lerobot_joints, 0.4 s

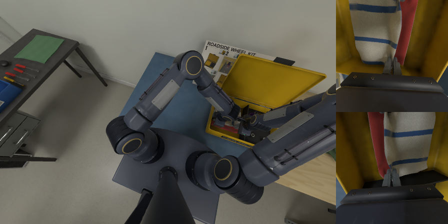R joints 9 42 -21 123 -23 -1 -92, 381 -322 43, 19 0 -98, 98 0 19, 3. L joints -29 81 30 85 -76 54 12, 382 -182 43, 19 0 -98, -98 0 -19, 4. Torso joints 576. Base. Head 21 67. Camera 28 18 786, 37 14 -92, 35 -94 0
{"right_j1.pos": 9.2, "right_j2.pos": 42.2, "right_j3.pos": -21.3, "right_j4.pos": 122.6, "right_j5.pos": -23.0, "right_j6.pos": -1.5, "right_j7.pos": -91.9, "right_grip.pos": 3, "left_j1.pos": -29.0, "left_j2.pos": 81.0, "left_j3.pos": 29.6, "left_j4.pos": 85.0, "left_j5.pos": -76.3, "left_j6.pos": 54.1, "left_j7.pos": 11.6, "left_grip.pos": 4, "t1.pos": 576.5, "forward.pos": 0.0, "left.pos": 0.0, "turn_left.pos": 0.0, "pan.pos": 20.6, "tilt.pos": 66.9}

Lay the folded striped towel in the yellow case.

{"right_j1.pos": 8.3, "right_j2.pos": 42.3, "right_j3.pos": -21.0, "right_j4.pos": 120.7, "right_j5.pos": -22.7, "right_j6.pos": 7.4, "right_j7.pos": -91.2, "right_grip.pos": 20, "left_j1.pos": -26.3, "left_j2.pos": 82.0, "left_j3.pos": 32.7, "left_j4.pos": 83.8, "left_j5.pos": -70.8, "left_j6.pos": 55.6, "left_j7.pos": 5.9, "left_grip.pos": 22, "t1.pos": 576.5, "forward.pos": 0.0, "left.pos": 0.0, "turn_left.pos": 0.0, "pan.pos": 20.6, "tilt.pos": 66.8}
